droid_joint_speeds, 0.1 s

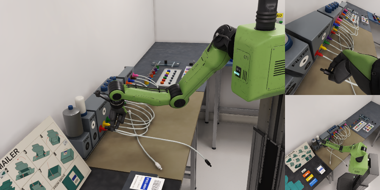R joints 27 22 83 -113 122, 532 -379 967, 34 16 -93, -57 -75 -34, 8, tips 13 34 125, 25 57 126, 6 56 126, -10 43 56. Torso joints 829. Base. Camera 769 843 1720, -27 -86 -43, -94 33 -6

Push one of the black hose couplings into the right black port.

[0.00, 0.00, 0.00, 0.00, 0.00, 1.00, 0.000, 0.000, 0.000, 0.000, 0.000, 0.000, 0.000, 0.000, 0.000, 0.000, 0.000, 0.000, 0.000, 0.000, 0.000, 0.00]
